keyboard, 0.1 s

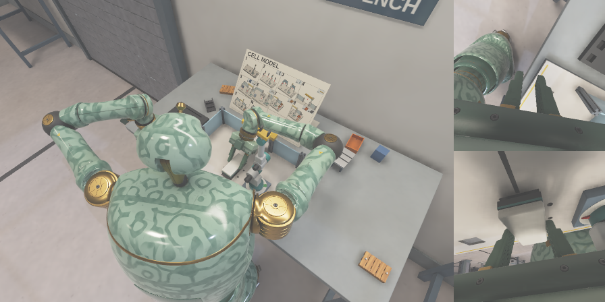R -22 873 551, -38 81 -45, 76 0 -66, 50. L -322 753 569, 0 100 0, 43 0 90, 20. Base. Camera 909, -6 82 57, 100 7 0

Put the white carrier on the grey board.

R> a2 s2 i1 q1 l1 x6
